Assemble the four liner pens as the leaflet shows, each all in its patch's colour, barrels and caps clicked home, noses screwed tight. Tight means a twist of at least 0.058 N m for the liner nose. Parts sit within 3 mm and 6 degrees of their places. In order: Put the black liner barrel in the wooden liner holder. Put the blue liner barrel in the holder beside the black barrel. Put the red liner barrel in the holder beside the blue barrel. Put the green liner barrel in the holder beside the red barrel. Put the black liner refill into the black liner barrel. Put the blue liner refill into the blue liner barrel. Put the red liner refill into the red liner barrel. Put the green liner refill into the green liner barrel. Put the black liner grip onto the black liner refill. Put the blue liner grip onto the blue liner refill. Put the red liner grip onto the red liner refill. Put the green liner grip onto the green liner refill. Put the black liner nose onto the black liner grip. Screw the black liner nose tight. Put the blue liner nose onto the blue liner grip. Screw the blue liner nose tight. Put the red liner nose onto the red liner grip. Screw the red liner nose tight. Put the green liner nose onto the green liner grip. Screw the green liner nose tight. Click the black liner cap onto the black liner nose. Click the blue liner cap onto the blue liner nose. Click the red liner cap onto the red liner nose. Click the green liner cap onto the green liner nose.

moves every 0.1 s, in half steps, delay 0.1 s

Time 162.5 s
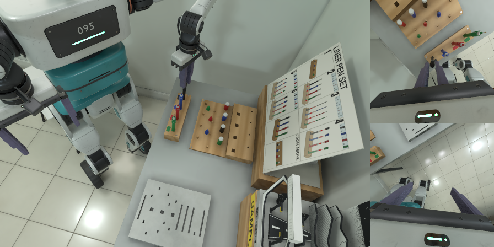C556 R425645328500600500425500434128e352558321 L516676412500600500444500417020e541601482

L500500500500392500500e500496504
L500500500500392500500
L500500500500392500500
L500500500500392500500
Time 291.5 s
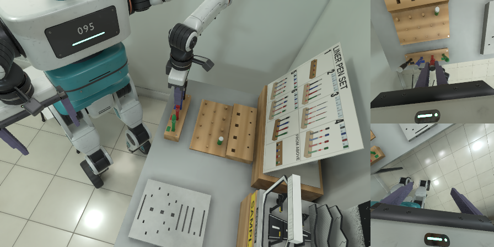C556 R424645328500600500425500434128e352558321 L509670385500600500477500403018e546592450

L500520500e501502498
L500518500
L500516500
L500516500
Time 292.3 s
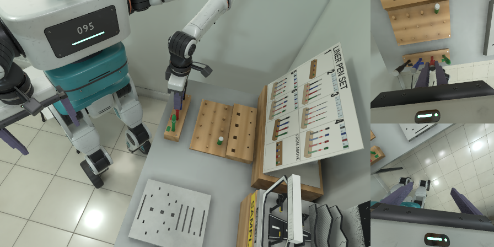C556 R424645328500600500425500434128e352558321 L509675385500600500477500403018e547594448

hold
hold
L500500500
hold
hold
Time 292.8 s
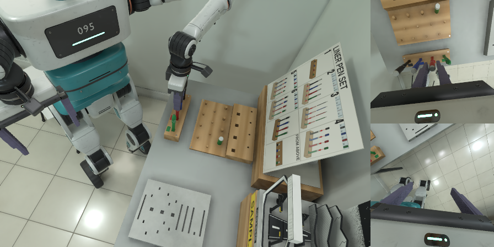C556 R424645328500600500425500434128e352558321 L509676385500600500477500403029e547594449

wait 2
L522498495
L545500488
L568506479
L583512469
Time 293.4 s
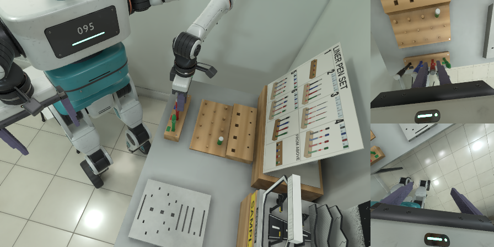C556 R424645328500600500425500434128e352558321 L514675384500600500477500403029e547595450

L587522460500500500500e501508484
L582530452
L581532449
L581534449
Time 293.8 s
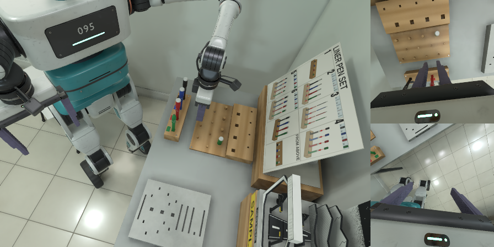C556 R424645328500600500425500434128e352558321 L533680375499600500477500403029e547597447

L579536450
L571540455
L545542469
L518540486
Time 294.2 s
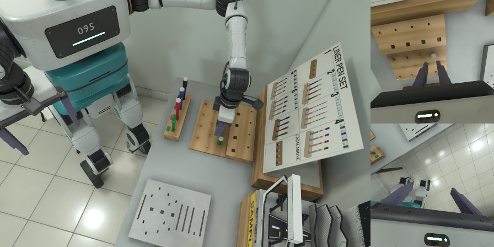C556 R425645328500600500425500434128e352558321 L550688365499600501477500403029e547603437

L506524494
L501508498
hold
L500500500
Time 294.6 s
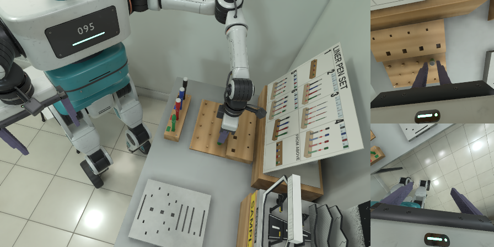C556 R425645328500600500425500434128e352558321 L553694363500600500477500403029e546606435

L500502500
L500514500
L500526500
L501530498
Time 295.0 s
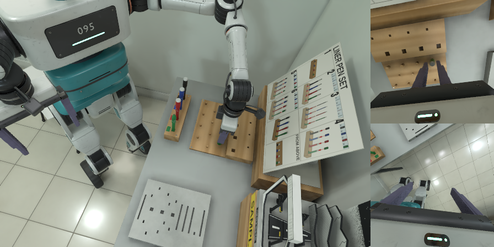C556 R424645328500600500425500434128e352558321 L553696363500600500477500403029e546606435

L501530498
L500526500
L500524500e500504496
L500514500
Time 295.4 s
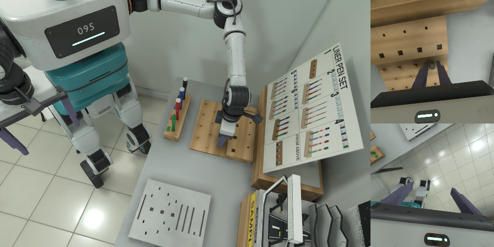C556 R425645328500600500425500434128e352558321 L553702363500600500477500403029e546610433

hold
hold
L500500500500500500471
hold
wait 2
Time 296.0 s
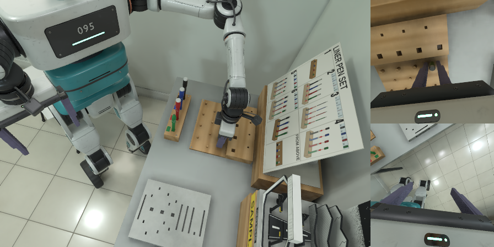C556 R424645328500600500425500434128e352558321 L553703363500600500477500403029e546610433

hold
hold
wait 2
L500478500
L497454501
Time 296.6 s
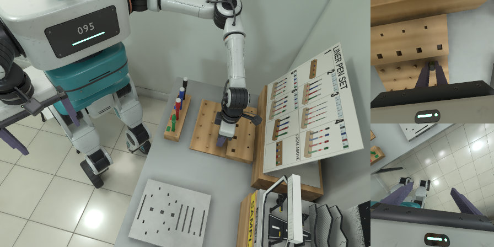C556 R424645328500600500425500434128e352558321 L553703363500600500477500403018e546610433

L486438503
L472434506
L447436509
L424440512
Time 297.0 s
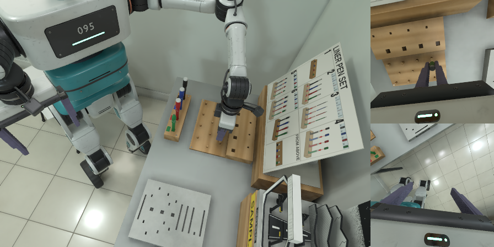C556 R425645328500600500425500434128e352558321 L549691363500600499477500403018e546604436

L418444515
L415446515e496464507
L415446515
L413446514
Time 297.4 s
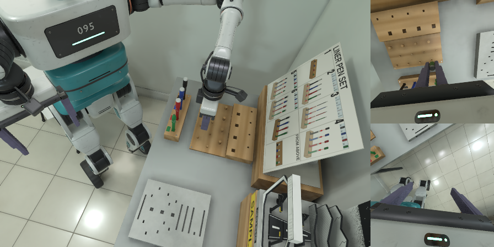C556 R425645328500600500425500434128e352558321 L532678366501600499477500403018e546596439

L412454516
L417466516
L432482514
L449496510
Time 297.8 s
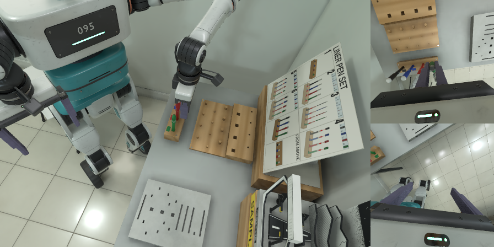C556 R424645328500600500425500434128e352558321 L513667370501600500477500403018e544590437

L472500506
L492500502
hold
L500502500
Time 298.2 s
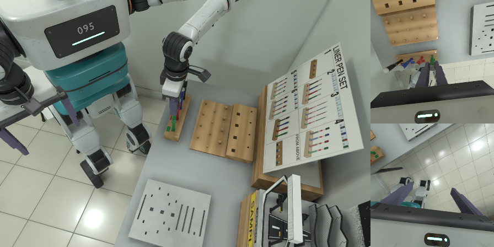C556 R424645328500600500425500434128e352558321 L506667371500600500477500403018e544589435

hold
hold
L500514500e499500497
L500530500e500506496
L500530500
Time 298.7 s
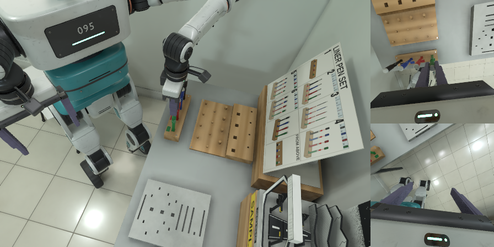C556 R424645328500600500425500434128e352558321 L506668371500600500477500403018e544589435

L500526500
L500520500
L500518500
L500516500
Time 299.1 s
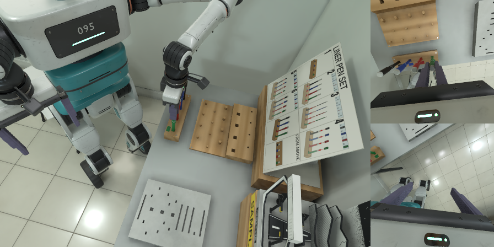C556 R425645328500600500425500434128e352558321 L506674371500600500477500403018e544592434

L500516500
hold
L502516501
hold
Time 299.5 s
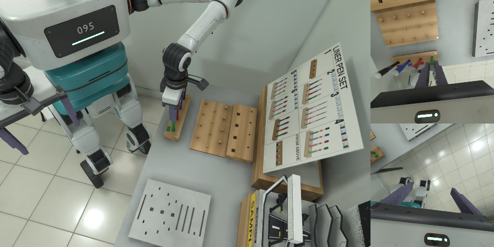C556 R424645328500600500425500434128e352558321 L506675371500600500477500403018e544592434

hold
L501508503500500500511
L501504503
L502502501
hold
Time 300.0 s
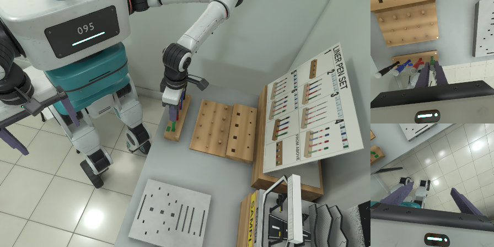C556 R424645328500600500425500434128e352558321 L506675371500600500477500403028e544592434

L500498500
hold
hold
L500476500
L500450500
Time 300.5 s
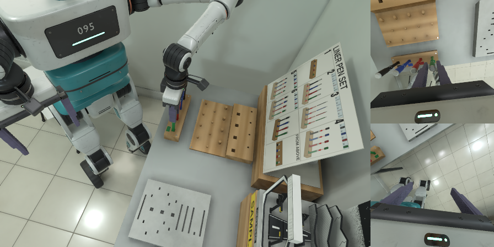C556 R425645328500600500425500434128e352558321 L506675371500600500477500403029e544592434

L498426499
L500414500e491460511
L500424500e489460510
L500446500
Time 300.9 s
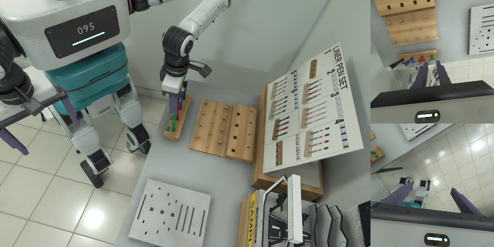C556 R425645328500600500425500434128e352558321 L506660371500600500477500403029e543586437

L500474500
L500492500
L500500500
hold
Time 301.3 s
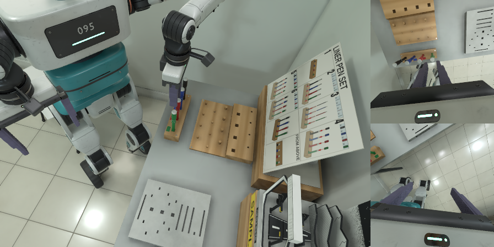C556 R424645328500600500425500434128e352558321 L506653371500600500477500403029e542582437

hold
hold
hold
hold
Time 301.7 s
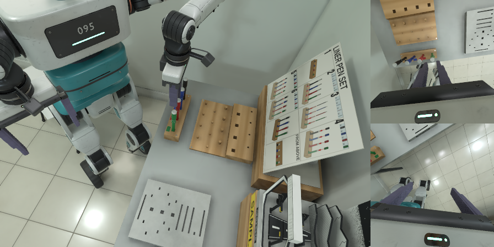C556 R425645328500600500425500434128e352558321 L506653371500600500477500403029e542582437

hold
hold
hold
hold
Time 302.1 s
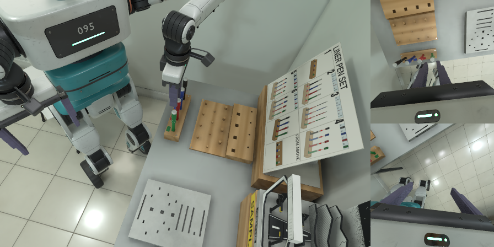C556 R424645328500600500425500434128e352558321 L506653371500600500477500403029e542582437

done
